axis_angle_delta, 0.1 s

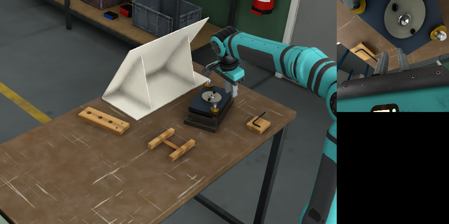R 532 -317 917, -9 -25 -96, 93 -36 0, 24. Camera -39 1036 1831, 43 -70 -58, -83 -56 6

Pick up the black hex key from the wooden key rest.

position: -3.9 -0.9 -0.9; rotation: -0.86 0.32 0.39 11.5
